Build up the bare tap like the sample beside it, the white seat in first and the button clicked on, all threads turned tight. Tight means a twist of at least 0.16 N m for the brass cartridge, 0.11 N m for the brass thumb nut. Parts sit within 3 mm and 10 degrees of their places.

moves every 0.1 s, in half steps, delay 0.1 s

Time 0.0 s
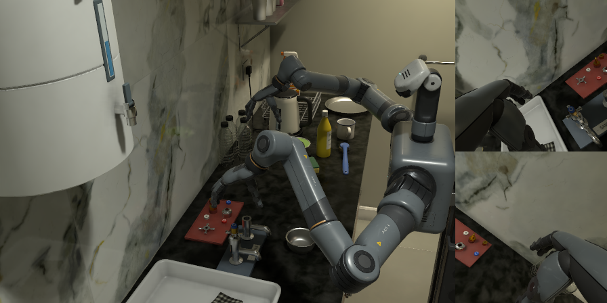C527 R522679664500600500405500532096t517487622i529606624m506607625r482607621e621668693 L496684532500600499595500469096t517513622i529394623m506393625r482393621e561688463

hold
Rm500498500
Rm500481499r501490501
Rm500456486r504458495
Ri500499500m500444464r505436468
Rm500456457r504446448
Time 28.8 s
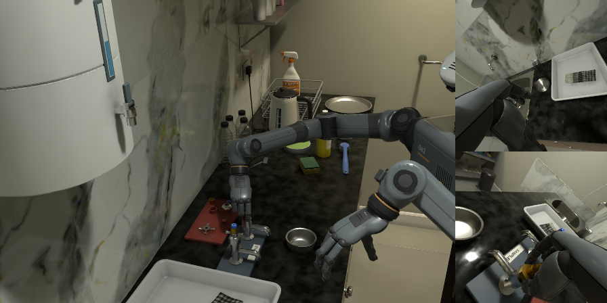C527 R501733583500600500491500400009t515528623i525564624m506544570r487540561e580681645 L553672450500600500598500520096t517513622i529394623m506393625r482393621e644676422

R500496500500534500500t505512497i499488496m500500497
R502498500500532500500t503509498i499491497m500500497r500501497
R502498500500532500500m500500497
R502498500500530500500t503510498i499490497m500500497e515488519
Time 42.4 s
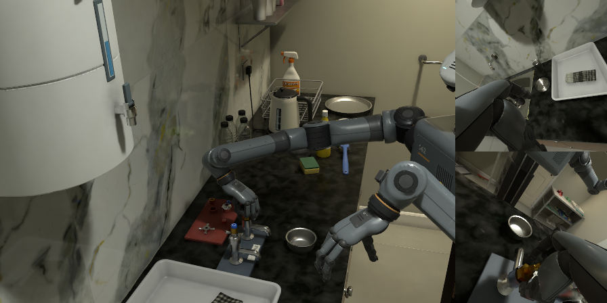C527 R502733582500600499583500445017t517522623i525567625m506544575r487541566e564675613 L553672450500600500598500520096t517513622i529394623m506393625r482393621e644676422

R496500502502556500500t500500501i500500501m500500501r500500501
R496500504502592500500t501505499i500496499m500500501r500500501e536518616
R498498504500606500500t502513496i499486495m500500498r500500499
R498500504498606500500t502518494i498480492r500500497
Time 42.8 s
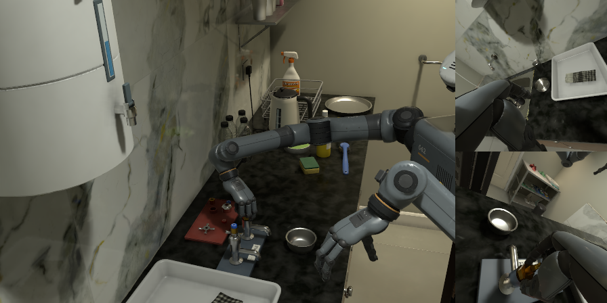C527 R502733583500600501548501412011t516526623i525564625m506544575r487540566e568677626 L553672450500600500598500520096t517513622i529394623m506393625r482393621e644676422

R496498504498606500500t503515496i499484494e564490604
R498496504498604500500i499484495m500500497r500500497
R498498504498596502500m500500497r500500497
R498498504498592502500t504513497i499486495m500500497
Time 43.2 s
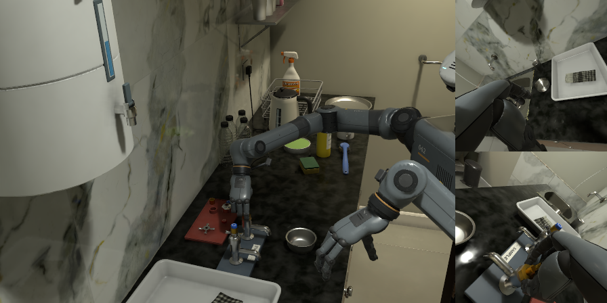C527 R501733583501600501472501404009t515527623i525563624m506544570r487541562e581676648 L553672450500600500598500520096t517513622i529394623m506393625r482393621e644676422

R500498504498586502500t503512498i499488496m500500497r500500497
R500498502498582500500t503510498i499489496m500500497e524500522
R502498502498582500500t502508498i499491497m500500497r500501497
R502498502500590500500t503508499i499492498m500500497
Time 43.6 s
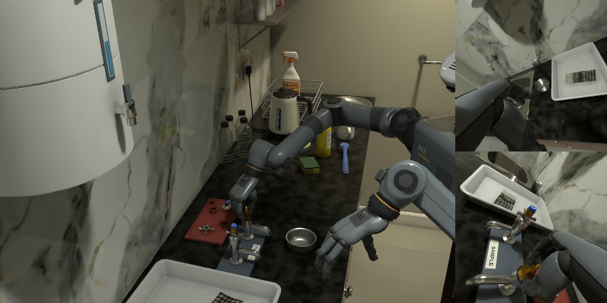C527 R501733584501600500420501440010t516527623i525563624m506544566r487541559e588673656 L553672450500600500598500520096t517513622i529394623m506393625r482393621e644676422

R502498502500596500500t503507499i499493498m500501498r500501498
R502498500500602502500r500501499
R502498500500604502500t503506499m500501499r500501499
R502498500500606500500t503505499i500494498
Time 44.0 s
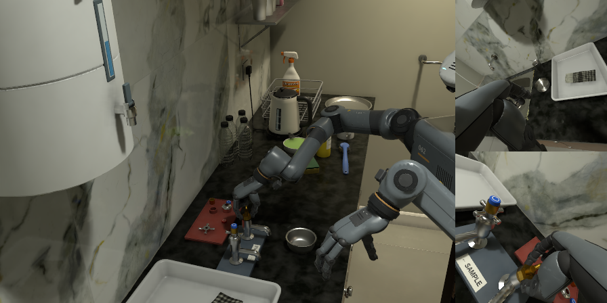C527 R502733585500600500400500509011t516526624i525563625m506545564r487542557e587679654 L553671450500600499598500520096t517513622i529394623m506393625r482393621e644676422

R502498500500598500500i500495499m500500501r500500501
R502498498502568500500
R502498498502538500500m500499502
Rr500500501
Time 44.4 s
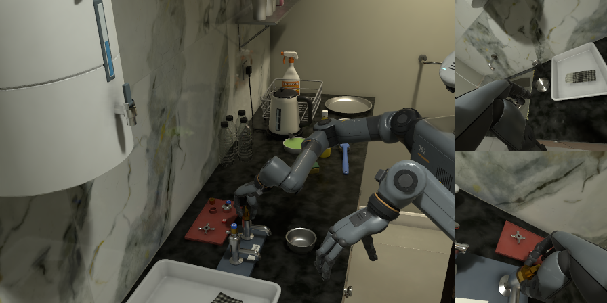C527 R502732585499600500423500564012t516525624i525563625m506545565r487542558e579687642 L553672450500600500598500520096t517513622i529394623m506393625r482393621e644676422

Rt503505499i500497499m500500502r500500501
Rt503504499m500500502r500499502
Ri500498499m500500502r500499502
R500498498500502498500t502503499m500500502r500499502
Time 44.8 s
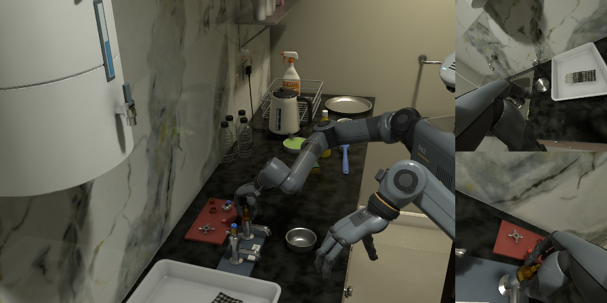C527 R503732585499600500425499567012t517525624i525563625m506544567r487542559e578688640 L553671450500600499598500520096t517513622i529394623m506393625r482393621e644676422

R500498498500508498500t502505499i500496499e493494492
R500500498500510500500t501504499
R500500498500508500500t500501500i500499500m500500499
Rt500499500i500501500r500500499
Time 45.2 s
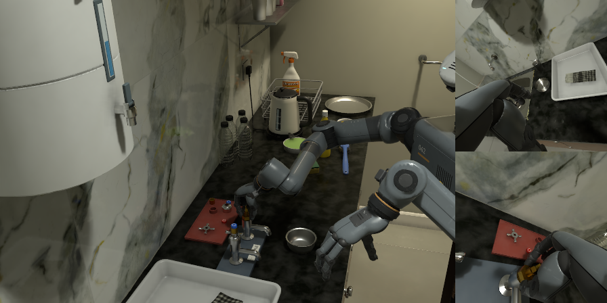C527 R503732584499600500429499570012t516525623i525563625m506544568r487541561e577687639 L553671450500600500598500520096t517513622i529394623m506393625r482393621e644676422

R500500500500504498500t500498500i500502500
R498500500500492498500t501498500i500502500
R498500500500452500500t501497500i500503500
R498500502500414500500t501494500i501508500m500500502r500500501
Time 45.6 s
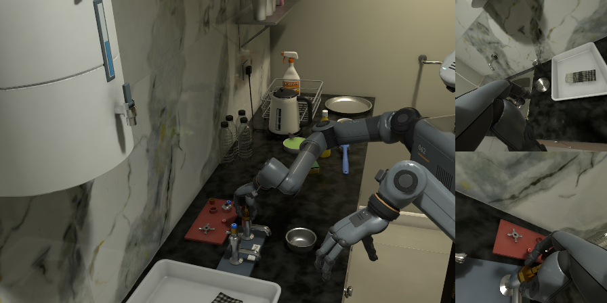C527 R502732584500600500425500566015t516523623i525565625m506544567r487541560e577688639 L553672450500600500598500520096t517513622i529394623m506393625r482393621e644676422

R498500502500398500500t500494500i501509500m500499504r500499504e545462571
R498500502500394500500t500497500m500500505r500499505
R498500500500394500500m500500505r500500505
R498500496500396500500m500500504r500500503
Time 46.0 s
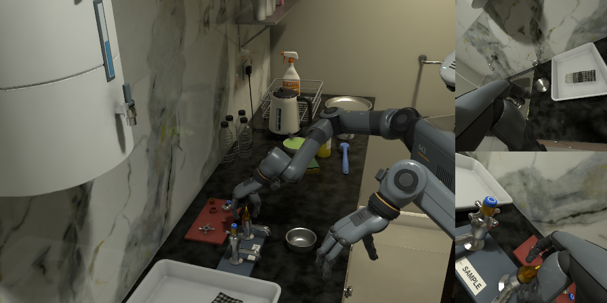C527 R502733584501600501400501495025t517518623i526574625m506544571r487540564e586681652 L554671450500600500598500520096t517513622i529394623m506393625r482393621e644676422

R498498496498406502500r500500502e509454517
R498498498498414500500
R498500502500420500500
R498500500500420500500
